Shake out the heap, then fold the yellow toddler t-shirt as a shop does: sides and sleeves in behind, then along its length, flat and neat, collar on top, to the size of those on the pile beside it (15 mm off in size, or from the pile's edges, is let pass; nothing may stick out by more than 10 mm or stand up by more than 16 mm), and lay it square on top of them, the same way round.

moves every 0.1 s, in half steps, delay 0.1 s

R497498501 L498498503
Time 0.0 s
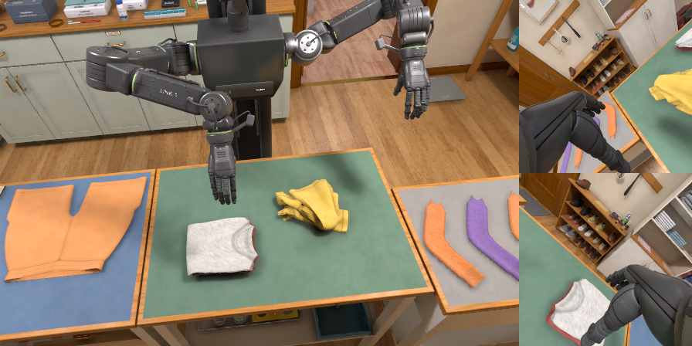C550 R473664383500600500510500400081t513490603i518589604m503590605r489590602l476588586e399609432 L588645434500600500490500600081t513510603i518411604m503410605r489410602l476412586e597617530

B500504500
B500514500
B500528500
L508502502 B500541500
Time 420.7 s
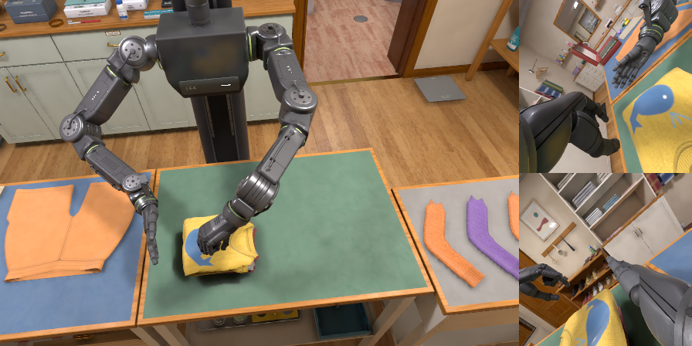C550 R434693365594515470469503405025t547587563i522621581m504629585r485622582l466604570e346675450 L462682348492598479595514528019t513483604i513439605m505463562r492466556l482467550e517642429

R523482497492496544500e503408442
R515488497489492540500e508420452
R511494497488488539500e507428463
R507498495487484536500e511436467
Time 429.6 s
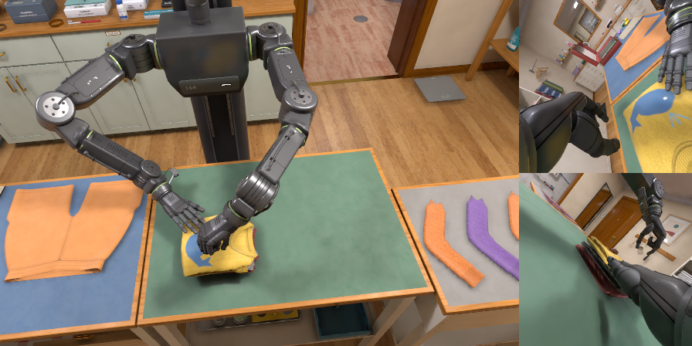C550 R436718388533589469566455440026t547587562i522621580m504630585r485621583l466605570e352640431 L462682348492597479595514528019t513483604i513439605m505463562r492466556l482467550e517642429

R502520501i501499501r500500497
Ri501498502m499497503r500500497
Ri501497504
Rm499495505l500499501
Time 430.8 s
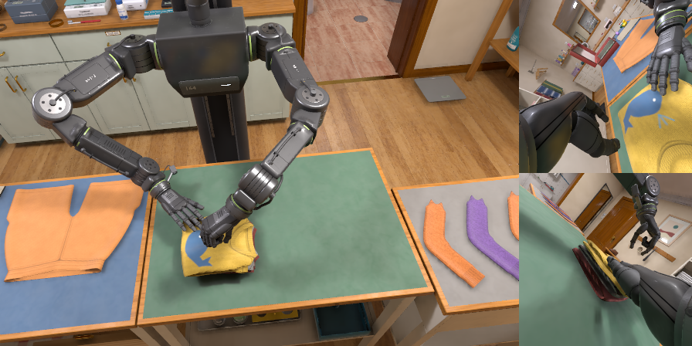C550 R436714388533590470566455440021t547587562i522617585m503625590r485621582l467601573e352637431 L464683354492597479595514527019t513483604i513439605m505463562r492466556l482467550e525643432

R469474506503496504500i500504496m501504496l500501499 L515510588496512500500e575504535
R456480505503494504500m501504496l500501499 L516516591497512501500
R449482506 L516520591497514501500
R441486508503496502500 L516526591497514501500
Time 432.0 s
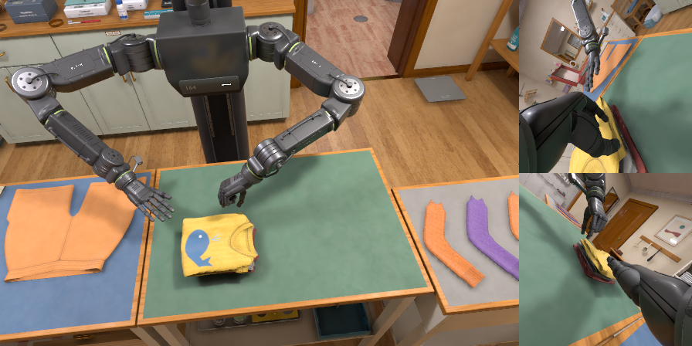C550 R412707393532592476572460444025t547587562i522620582m504629586r485622582l467603572e332635452 L468700392489596474598514510019t513483604i513439605m505463562r492466556l482467550e553649450

L501532503
hold
hold
hold
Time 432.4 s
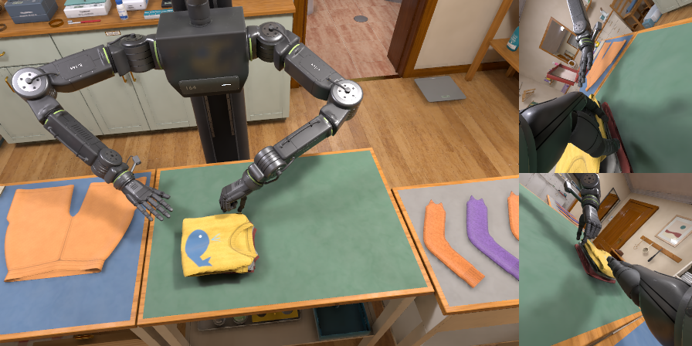C550 R411708394532592476573460444025t547587562i522620582m504629586r485622582l467603572e330636454 L468706393489596474598514510019t513483604i513439605m505463562r492466556l482467550e553653450

L502498501
L502498497
L501498494
L502498492
L502498492
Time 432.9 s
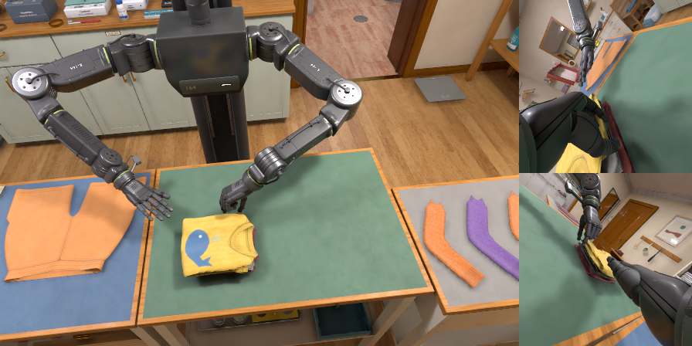C550 R411708394532592476573460444025t547587562i522620582m504629586r485622582l467603572e330636454 L468706392489596474598514510019t513483604i513439605m505463562r492466556l482467550e552653450

L502498492500502500500
L501498494
L501498494
L499498493
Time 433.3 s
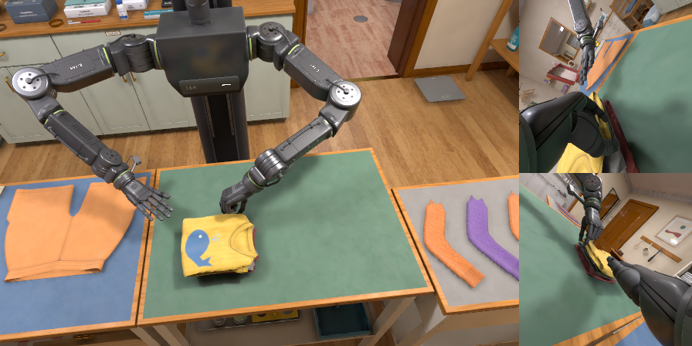C550 R411708394532592476573460444025t547587562i522620582m504629586r485622582l467603572e330636454 L469706390488596475599514509019t513483604i513439605m505463562r492466556l482467550e552654449

L500498491
L502498492
hold
hold
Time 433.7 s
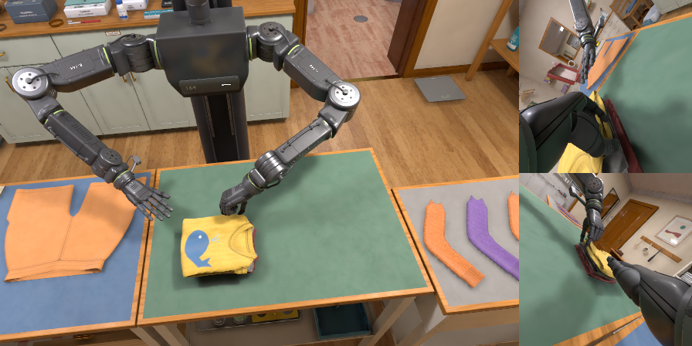C550 R411708394532592476573460444025t547587562i522620582m504629586r485622582l467603572e330636454 L469706388488596475599514509019t513483604i513439605m505463562r492466556l482467550e551654449

hold
L498496515
L496494528498498499500e510488506
L498486529e514484508
L501478519e510482503
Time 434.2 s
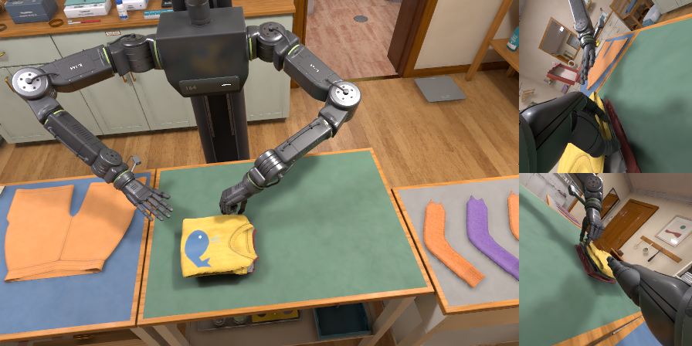C550 R411708394532592476573460444025t547587562i522620582m504629586r485622582l467603572e330636454 L469706390489596474599514509019t513483604i513439605m505463562r492466556l482467550e552653449

L504468509
L505462503
L504460500
L506462497
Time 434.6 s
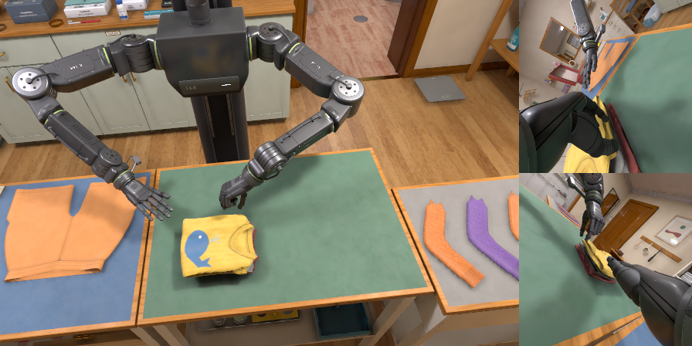C550 R411708394532592476573460444025t547587562i522620582m504629586r485622582l467603572e330636454 L469701392489596474599514510019t513483604i513439605m505463562r492466556l482467550e553650450

L507464492
L509468489
L507468483
L507468479
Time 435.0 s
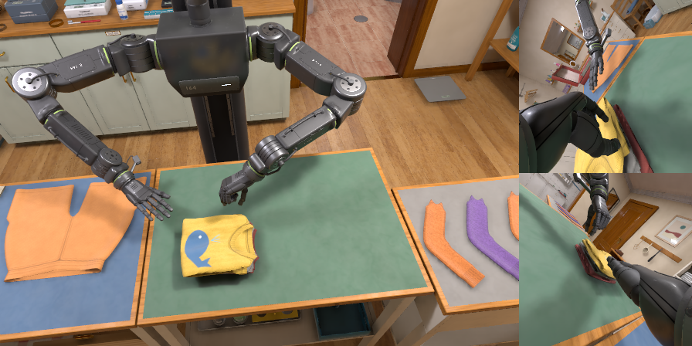C550 R411708394532592476573460444025t547587562i522620582m504629586r485622582l467603572e330636454 L470695391489596474599514510019t513483604i513439605m505463562r492466556l482467550e554648450

L507470474
L508474473
L506482481
L505490491
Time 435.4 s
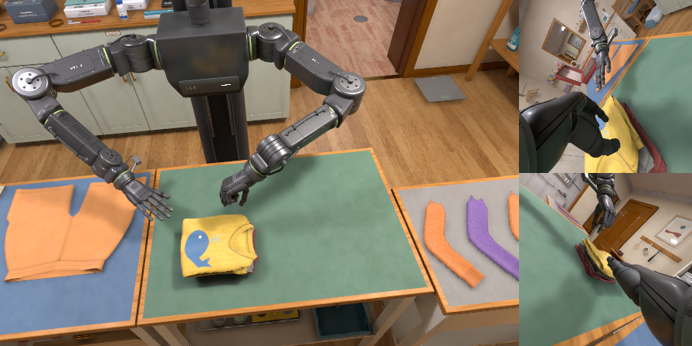C550 R411708394532592476573460444025t547587562i522620582m504629586r485622582l467603572e330636454 L471690386489596474599514510019t513483604i513439605m505463562r492466556l482467550e553646449

hold
hold
hold
L508496470502496501500
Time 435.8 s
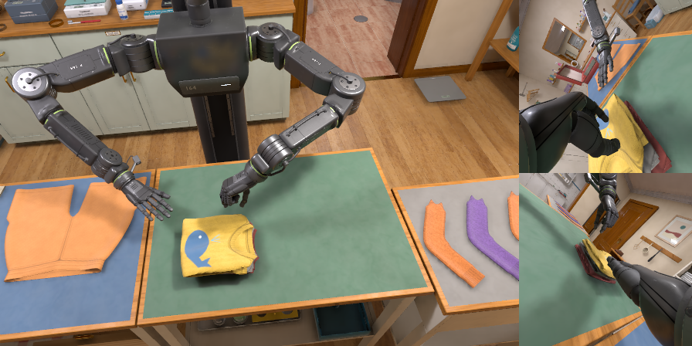C550 R411708394532592476573460444025t547587562i522620582m504629586r485622582l467603572e330636454 L472689385489596474599514510019t513483604i513439605m505463562r492466556l482467550e552646448

L513492436503492502500e469498474
L517488411506490501500
L519486405504488500500
L520486406504488500500
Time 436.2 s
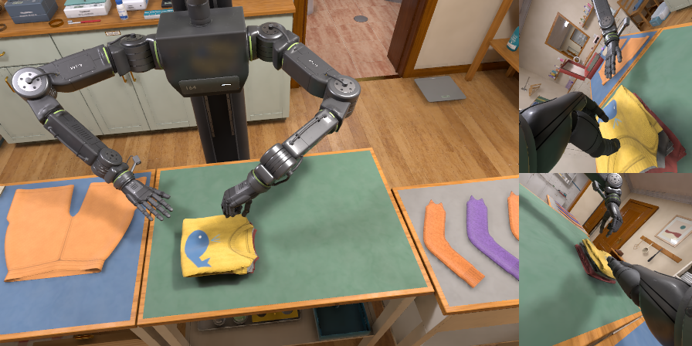C550 R411708394532592476573460444025t547587562i522620582m504629586r485622582l467603572e330636454 L474687374489597477598514514019t513483604i513439605m505463562r492466556l482467550e548646445

L520486406504488500500
L520486406504488500500
L518488409504488500500
L512492438
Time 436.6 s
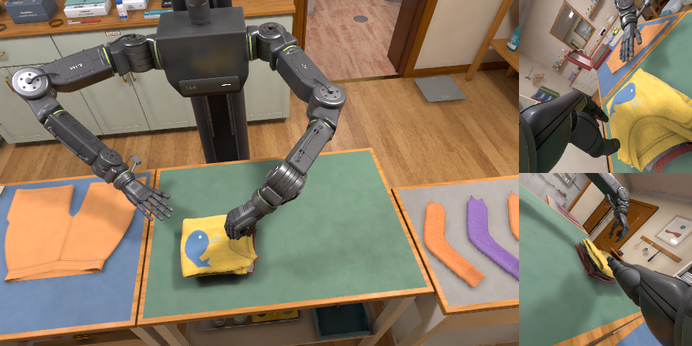C550 R411708394532592476573460444025t547587562i522620582m504629586r485622582l467603572e330636454 L478685357490597480597514521019t513483604i513439605m505463562r492466556l482467550e537646437

L507496472
hold
hold
hold
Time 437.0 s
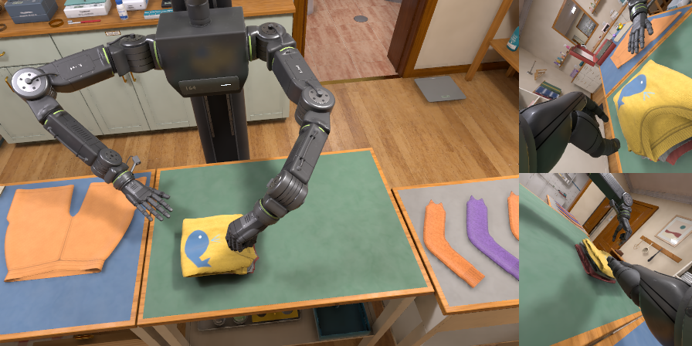C550 R411708394532592476573460444025t547587562i522620582m504629586r485622582l467603572e330636454 L479685351491598480596514524019t513483604i513439605m505463562r492466556l482467550e529645433

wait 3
L501498503
hold
L502498501500498500500t500502500i500498500
L506498497504488497500t500508500i500492500
L514498492509478496500t500513500i500487500
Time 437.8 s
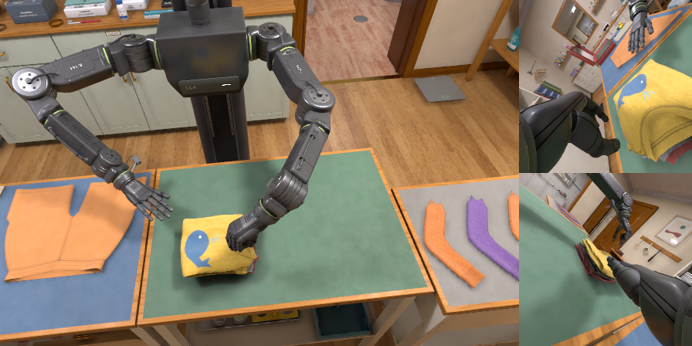C550 R411708394532592476573460444025t547587562i522620582m504629586r485622582l467603572e330636454 L479685351491598480596514524020t513483604i513438605m505463562r492466556l482467550e529645433

L516498488512468495500t500516500i500484500e495478497
L518500487514466496500t500517500i500483499
L517500489514464496500t500515499i500485498
L515502490514464496500
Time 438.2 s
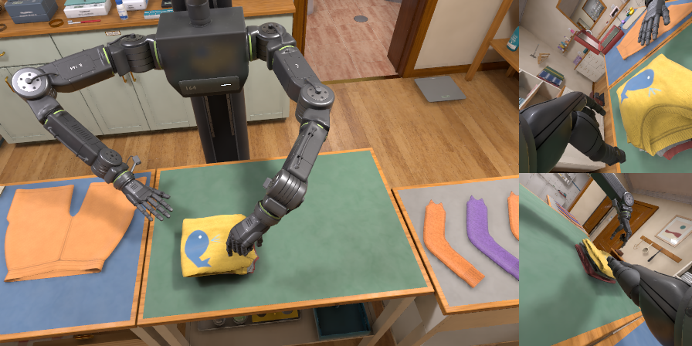C550 R411708394532592476573460444025t547587562i522620582m504629586r485622582l467603572e330636454 L481685349497599485591509540047t513501605i513420606m505463562r492466556l482467550e528642433

R502498501 L511504492513464493500
L510504494513464493500
L509502496513464493500t500501500
L506504497514466496500
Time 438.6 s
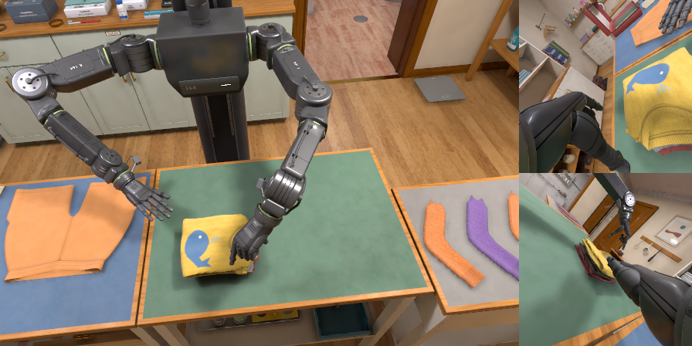C550 R411708394532592476573460444025t547587562i522620582m504629586r485622582l467603572e330636454 L483686347502600494580502560060t513510603i513410604m505463562r492466556l482467550e527639432

L505504498514466496500
R501498503 L505506498514466496500
L504508500513464493500
L502508501513464493500
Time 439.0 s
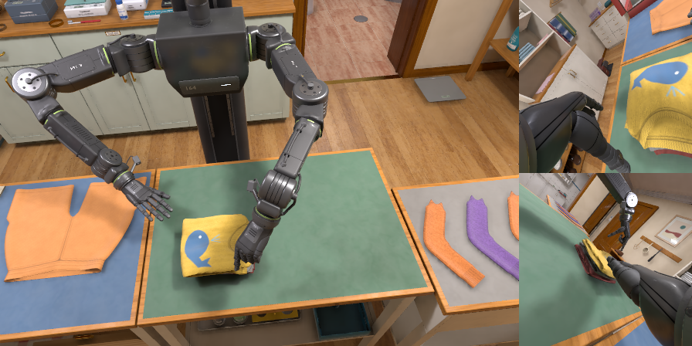C550 R411708393532592476573460444025t547587562i522620582m504629586r485622582l467603572e330636454 L485687346505600503566494575061t513511603i513410604m505463562r492466556l482467550e525637431

L498512503512464495500
L497516505512464495500
L495522509510464494500e479494493
L494524510510464494500e480496496
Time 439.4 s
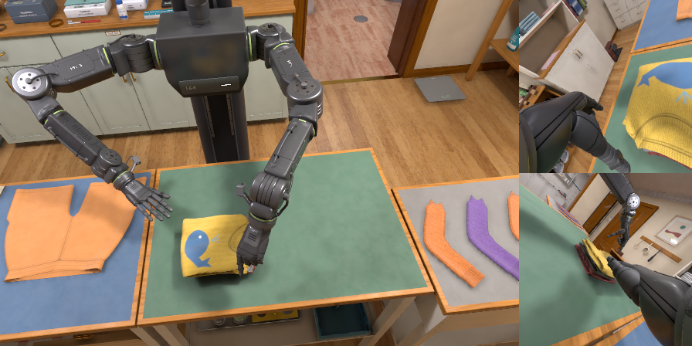C550 R411708394532592476573460444025t547587562i522620582m504629586r485622582l467603572e330636454 L484689347506599513547486587061t513510603i513410604m505463562r492466556l482467550e521636430

L492528514509464496500e479498493
L489528515509464496500
L493520512506474497500
hold
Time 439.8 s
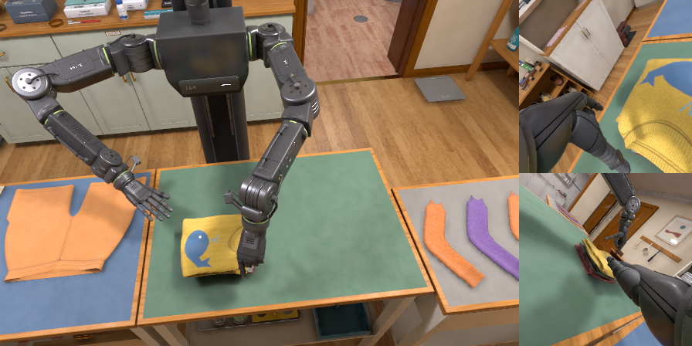C550 R411708394532592476573460444025t547587562i522620582m504629586r485622582l467603572e330636454 L483694348506598520527479594061t513510603i513410604m505463562r492466556l482467550e518635429

hold
hold
hold
hold
L502506505
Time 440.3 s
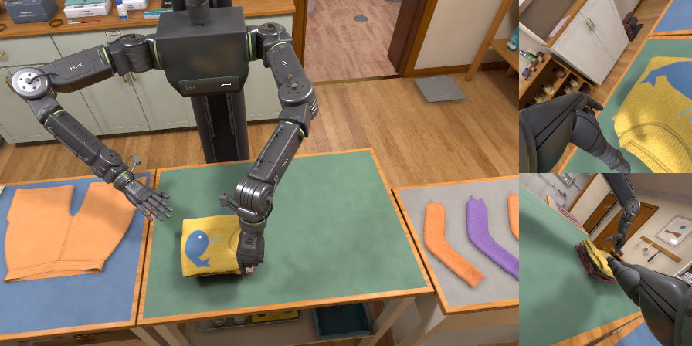C550 R411708394532592476573460444025t547587562i522620582m504629586r485622582l467603572e330636454 L482696349505597522521478595061t513510603i513410604m505463562r492466556l482467550e517635429

L501516507
L502522508
L501524510
L501522510
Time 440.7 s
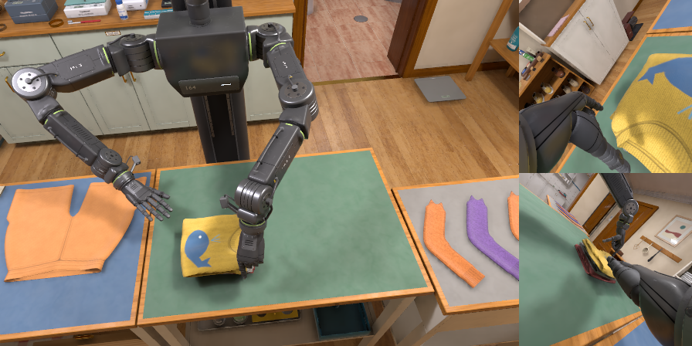C550 R411708394532592476573460444025t547587562i522620582m504629586r485622582l467603572e330636454 L482698350505597522521478595061t513510603i513410604m505463562r492466556l482467550e518636429

L500522509
L501514507
hold
hold
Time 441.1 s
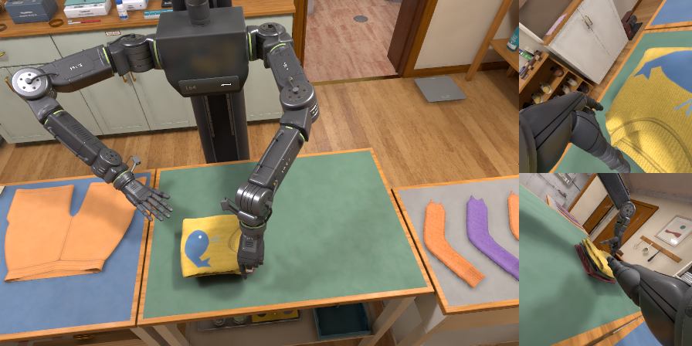C550 R411708394532592476573460444025t547587562i522620582m504629586r485622582l467603572e330636454 L482702351505597522521478595061t513510603i513410604m505463562r492466556l482467550e518638429

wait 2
L502500505
L500502509502500501500
L500502512
L500500512
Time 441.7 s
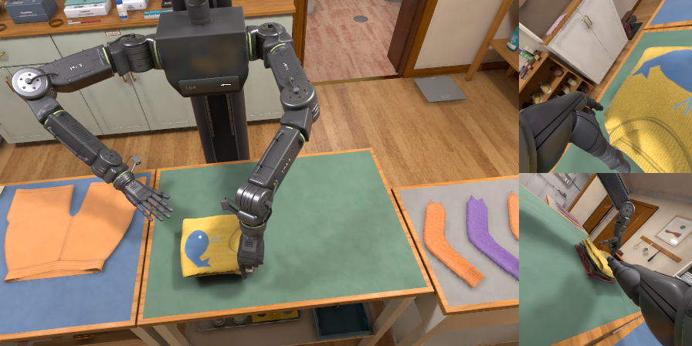C550 R411708394532592476573460444025t547587562i522620582m504629586r485622582l467603572e330636454 L482702351505597522521477595061t513510603i513410604m505463562r492466556l482467550e519638429

L500500512499500502500
L500498512
L499498513
L502498513
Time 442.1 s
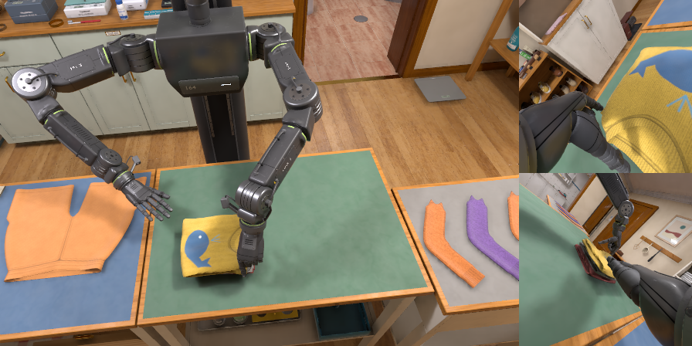C550 R411708394532592476573460444025t547587562i522620582m504629586r485622582l467603572e330636454 L482703353504597522521477595061t513510603i513410604m505463562r492466556l482467550e521638430

L502498513
L502498513
L499498513
L499498513
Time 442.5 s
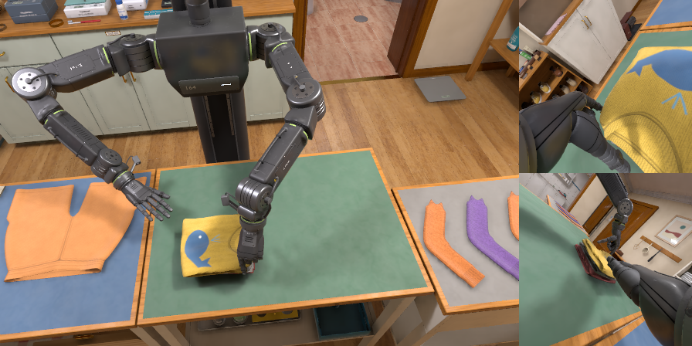C550 R411708394532592476573460444025t547587562i522620582m504629586r485622582l467603572e330636454 L482702355504597522521478595061t513510603i513410604m505463562r492466556l482467550e523637430

hold
hold
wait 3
L502500505
L501500507
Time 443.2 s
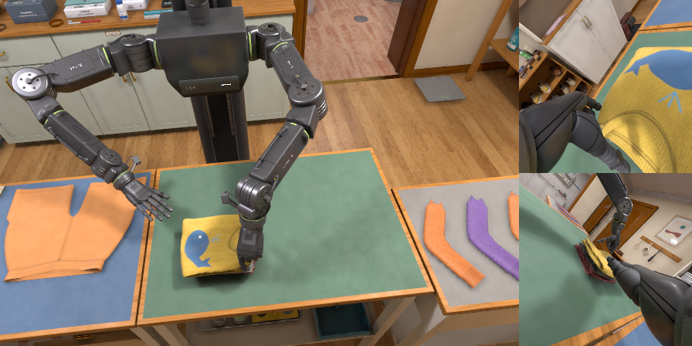C550 R411708394532592476573460444025t547587562i522620582m504629586r485622582l467603572e330636454 L481702356504597522521477595061t513510603i513410604m505463562r492466556l482467550e524637431

hold
L501498507
hold
L502500505
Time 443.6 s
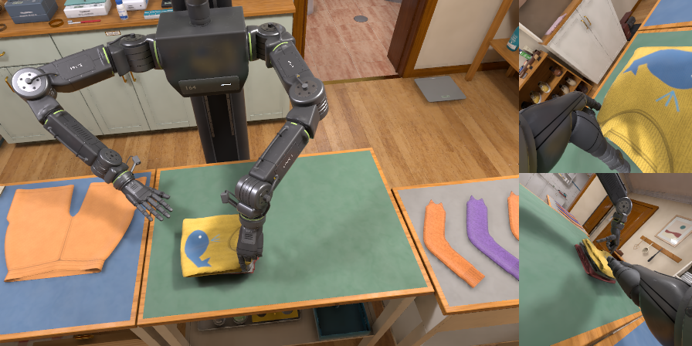C550 R411708394532592476573460444025t547587562i522620582m504629586r485622582l467603572e330636454 L481703356504597522521477595061t513510603i513410604m505463562r492466556l482467550e524637431

hold
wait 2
L500494500501502498500
L501490494
L501488489
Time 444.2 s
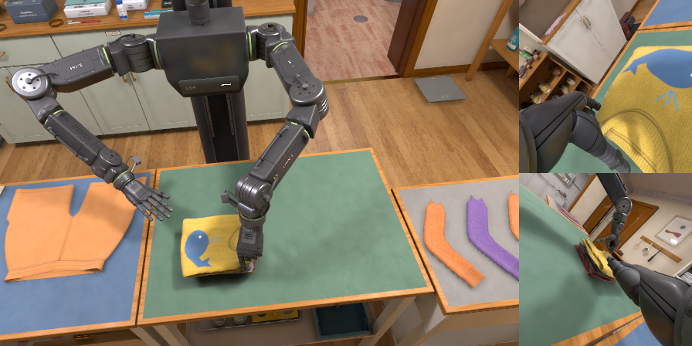C550 R411708394532592476573460444025t547587562i522620582m504629586r485622582l467603572e330636454 L481702356505597522521477595061t513510603i513410604m505463562r492466556l482467550e524637431

L503492486498500499500
L503496486
L503498486
L504498484
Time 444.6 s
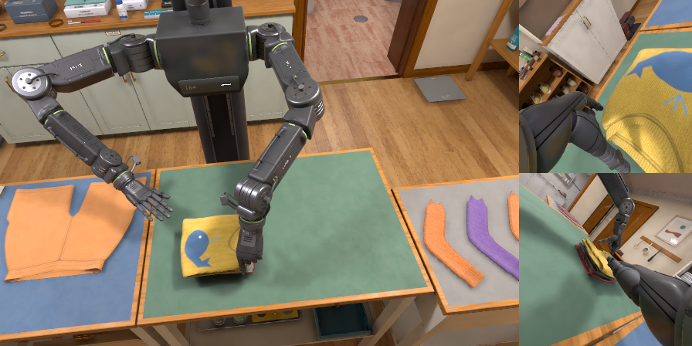C550 R411708394532592476573460444025t547587562i522620582m504629586r485622582l467603572e330636454 L482701354506597522522477595061t513510603i513410604m505463562r492466556l482467550e522637430

L506498485
L503498490
hold
hold
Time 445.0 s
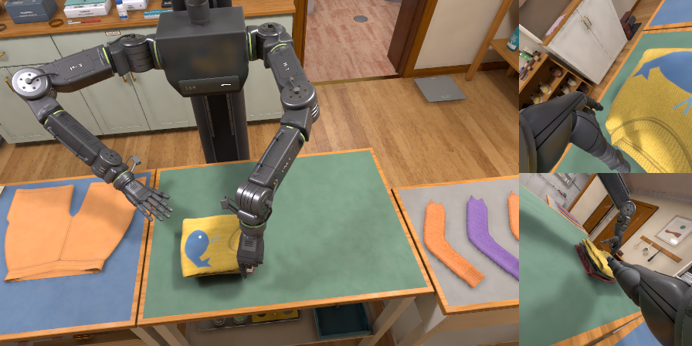C550 R411708393532592476573460444025t547587562i522620582m504629586r485622582l467603572e330636454 L482701351506597522522477595061t513510603i513410604m505463562r492466556l482467550e519638429

hold
L501508503
L499516502499498502500
L496524503e488510498
L496522503
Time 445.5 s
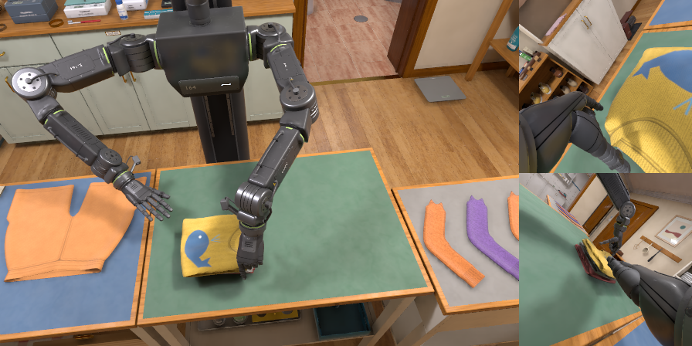C550 R411708394532592476573460444025t547587562i522620582m504629586r485622582l467603572e330636454 L482703351505597522521477595061t513510603i513410604m505463562r492466556l482467550e518639429

L496514503
hold
hold
hold
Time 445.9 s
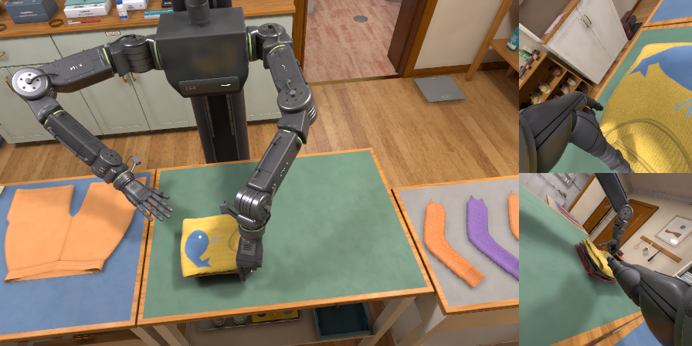C550 R411708394532592476573460444025t547587562i522620582m504629586r485622582l467603572e330636454 L481706351505597522521478595061t513510603i513410604m505463562r492466556l482467550e517640429

hold
L502500505
L502500508
L501498510
L500498512
L500498512
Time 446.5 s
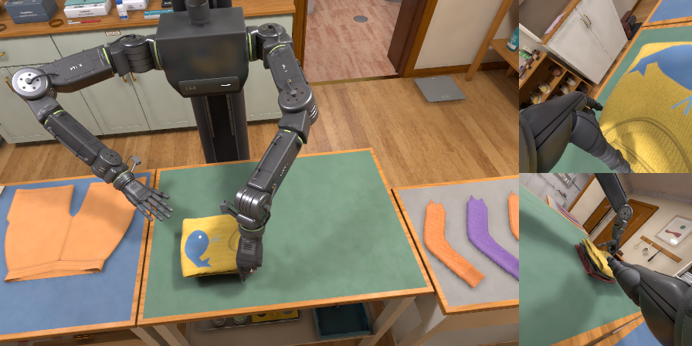C550 R411708394532592476573460444025t547587562i522620582m504629586r485622582l467603572e330636454 L481706351505597522521478595061t513510603i513410604m505463562r492466556l482467550e518640429

L500498512
L501498510
L500498512
L500498512
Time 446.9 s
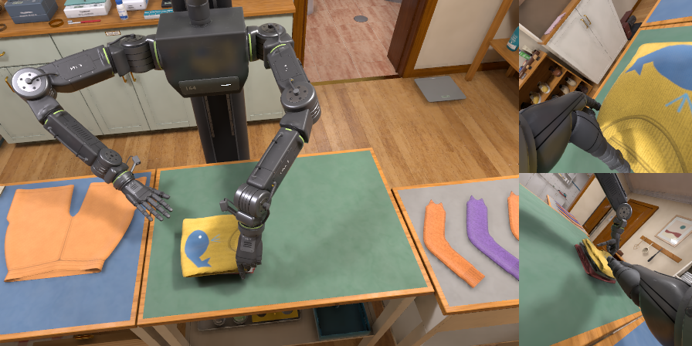C550 R411708394532592476573460444025t547587562i522620582m504629586r485622582l467603572e330636454 L481706353505598522521478595061t513510603i513410604m505463562r492466556l482467550e519639430

L500498512
hold
hold
hold
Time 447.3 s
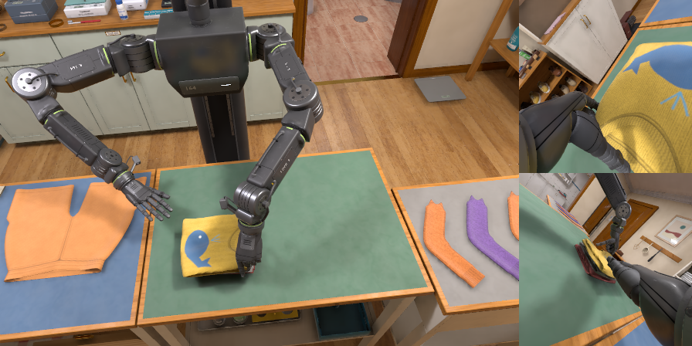C550 R411708394532592476573460444025t547587562i522620582m504629586r485622582l467603572e330636454 L481706354505598522521478595061t513510603i513410604m505463562r492466556l482467550e521639430

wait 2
L502498505
L501498507
L502498508
L502498508
L501498507502500501500
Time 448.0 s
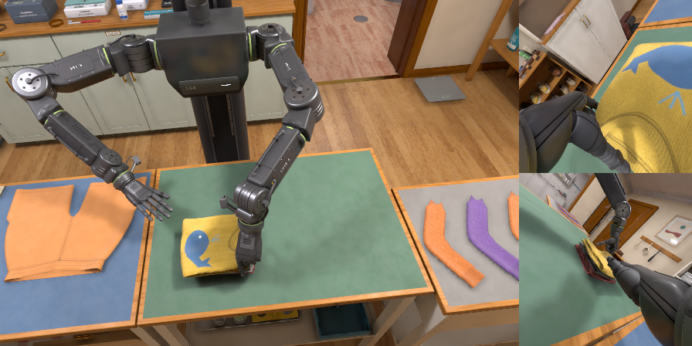C550 R411708394532592476573460444025t547587562i522620582m504629586r485622582l467603572e330636454 L480706355505598522521478595061t513510603i513410604m505463562r492466556l482467550e521638430

hold
L500500504i500501500
hold
hold
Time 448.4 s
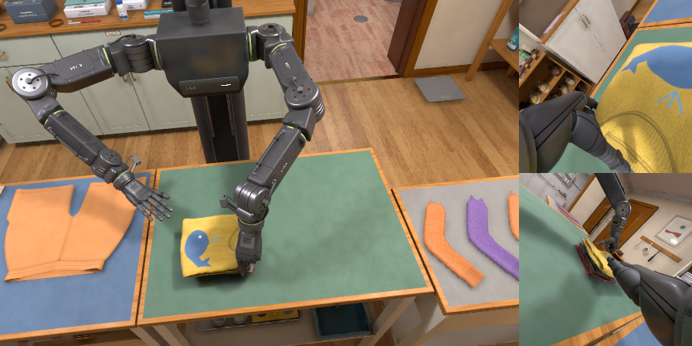C550 R411708394532592476573460444025t547587562i522620582m504629586r485622582l467603572e330636454 L480706355505597522521477595061t513510603i512410603m505463562r492466556l482467550e522638430

Li501501501
hold
hold
hold
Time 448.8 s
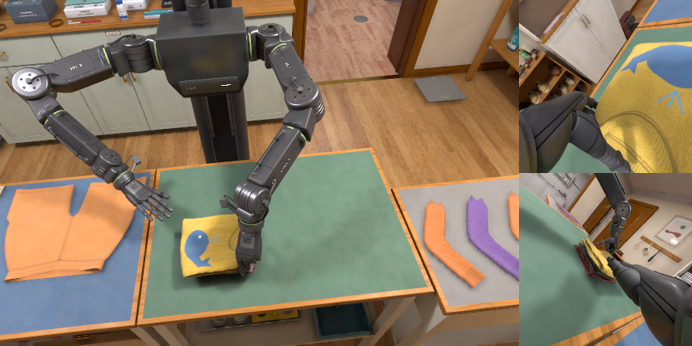C550 R411708394532592476573460444025t547587562i522620582m504629586r485622582l467603572e330636454 L480706355505597522521477595061t513510603i513410604m505463562r492466556l482467550e522638430

hold
L502498505
hold
L501498507i501502501
L501498507498500499500
L501498507
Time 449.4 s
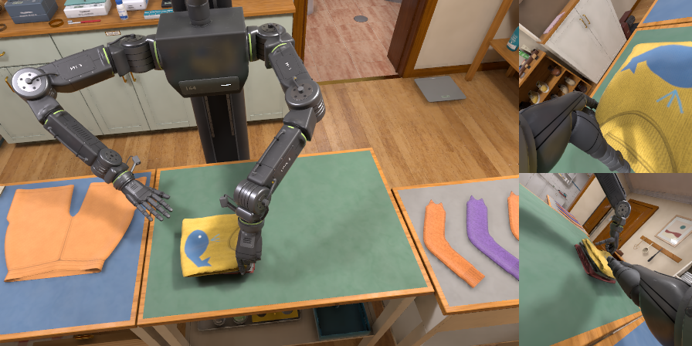C550 R411708394532592476573460444025t547587562i522620582m504629586r485622582l467603572e330636454 L480706356505597522521477595061t513510603i513411604m505463562r492466556l482467550e522638430

L501498507
Li500501500
L502500505
hold
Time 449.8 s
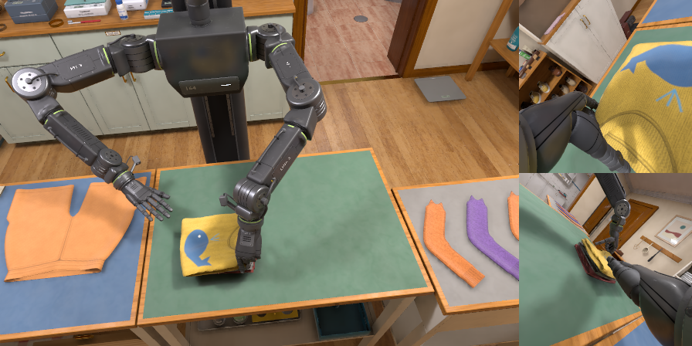C550 R411708394532592476573460444025t547587562i522620582m504629586r485622582l467603572e330636454 L480706356505598522521478595060t513510603i513412604m505463562r492466556l482467550e523638431

Li500498499
Li500496499
Li500495498
hold
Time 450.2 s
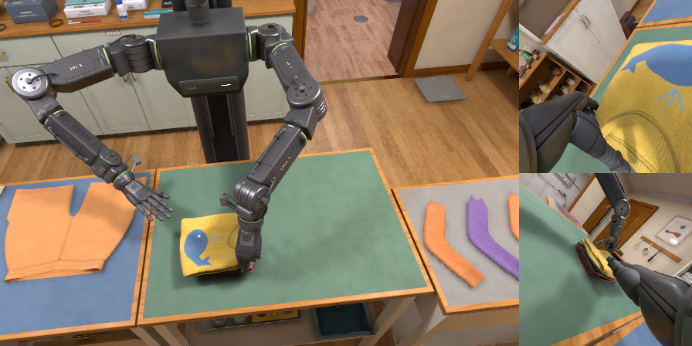C550 R411708394532592476573460444025t547587562i522620582m504629586r485622582l467603572e330636454 L480706357505598522521478595059t513510603i513414605m505463562r492466556l482467550e523638431

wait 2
L503498502
Li499496499
hold
Li500498499
hold
